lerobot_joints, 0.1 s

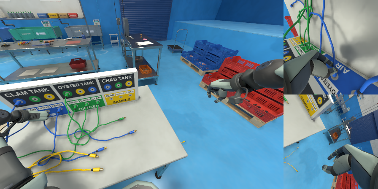R joints 152 54 64 108 75 -15 -64, 475 -271 1078, 8 -19 -98, 91 42 -1, 11, tips 13 22 104, 13 56 105, 5 36 62, -8 34 55. L joints 139 45 -62 75 -62 -16 -120, 416 650 876, 54 55 -64, -38 84 40, 0, tips 13 -31 104, 14 -45 106, 6 -37 54, -9 -35 48. Torso joints 628. Base. Head 7 41. Camera 136 11 1369, 74 9 -66, 12 -99 0
{"right_j1.pos": 152.1, "right_j2.pos": 54.0, "right_j3.pos": 64.0, "right_j4.pos": 108.1, "right_j5.pos": 74.9, "right_j6.pos": -15.0, "right_j7.pos": -63.9, "right_grip.pos": 14, "right_thumb_x.pos": 12.9, "right_thumb_y.pos": 22.4, "right_thumb_z.pos": 104.2, "right_index_x.pos": 12.9, "right_index_y.pos": 56.1, "right_index_z.pos": 105.2, "right_middle_x.pos": 5.2, "right_middle_y.pos": 36.4, "right_middle_z.pos": 62.3, "right_ring_x.pos": -8.4, "right_ring_y.pos": 33.9, "right_ring_z.pos": 55.3, "left_j1.pos": 138.8, "left_j2.pos": 45.0, "left_j3.pos": -61.9, "left_j4.pos": 74.8, "left_j5.pos": -61.9, "left_j6.pos": -15.6, "left_j7.pos": -119.8, "left_grip.pos": 0, "left_thumb_x.pos": 12.8, "left_thumb_y.pos": -31.0, "left_thumb_z.pos": 104.5, "left_index_x.pos": 13.9, "left_index_y.pos": -45.3, "left_index_z.pos": 105.9, "left_middle_x.pos": 5.7, "left_middle_y.pos": -37.1, "left_middle_z.pos": 53.5, "left_ring_x.pos": -8.5, "left_ring_y.pos": -34.6, "left_ring_z.pos": 48.4, "t1.pos": 628.2, "forward.pos": 0.0, "left.pos": 0.0, "turn_left.pos": 0.0, "pan.pos": 6.6, "tilt.pos": 41.4}

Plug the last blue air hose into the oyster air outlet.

{"right_j1.pos": 152.0, "right_j2.pos": 53.8, "right_j3.pos": 64.0, "right_j4.pos": 108.0, "right_j5.pos": 74.8, "right_j6.pos": -14.9, "right_j7.pos": -63.9, "right_grip.pos": 14, "right_thumb_x.pos": 12.8, "right_thumb_y.pos": 21.7, "right_thumb_z.pos": 103.7, "right_index_x.pos": 12.9, "right_index_y.pos": 56.8, "right_index_z.pos": 105.0, "right_middle_x.pos": 5.1, "right_middle_y.pos": 36.5, "right_middle_z.pos": 62.8, "right_ring_x.pos": -8.4, "right_ring_y.pos": 33.9, "right_ring_z.pos": 55.4, "left_j1.pos": 138.7, "left_j2.pos": 45.9, "left_j3.pos": -61.6, "left_j4.pos": 74.2, "left_j5.pos": -62.5, "left_j6.pos": -14.3, "left_j7.pos": -121.7, "left_grip.pos": 0, "left_thumb_x.pos": 17.8, "left_thumb_y.pos": -67.4, "left_thumb_z.pos": 82.5, "left_index_x.pos": 21.9, "left_index_y.pos": -8.5, "left_index_z.pos": 80.0, "left_middle_x.pos": 5.7, "left_middle_y.pos": -37.3, "left_middle_z.pos": 53.2, "left_ring_x.pos": -8.5, "left_ring_y.pos": -35.6, "left_ring_z.pos": 47.4, "t1.pos": 628.3, "forward.pos": 0.1, "left.pos": 0.0, "turn_left.pos": 0.0, "pan.pos": 6.6, "tilt.pos": 41.4}
